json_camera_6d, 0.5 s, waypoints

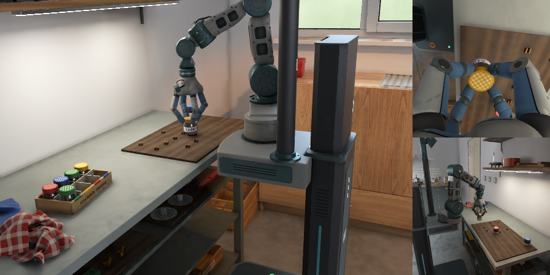R -62 -73 1624, 3 94 33, -41 -28 87, 38, tips 0 -29 156, 29 0 156, 0 28 157, -29 0 156. Base. Camera 592, -3 -95 -32
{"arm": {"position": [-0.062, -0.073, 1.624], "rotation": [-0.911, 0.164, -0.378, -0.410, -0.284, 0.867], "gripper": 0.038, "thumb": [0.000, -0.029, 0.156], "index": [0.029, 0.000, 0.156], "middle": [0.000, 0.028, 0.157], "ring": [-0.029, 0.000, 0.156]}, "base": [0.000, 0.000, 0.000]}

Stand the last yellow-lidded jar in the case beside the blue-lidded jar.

{"arm": {"position": [-0.190, -0.023, 1.490], "rotation": [-0.895, 0.172, -0.411, -0.444, -0.274, 0.853], "gripper": 0.024, "thumb": [0.000, -0.016, 0.151], "index": [0.009, 0.000, 0.148], "middle": [0.000, 0.007, 0.147], "ring": [-0.009, 0.000, 0.147]}, "base": [0.000, 0.000, 0.000]}
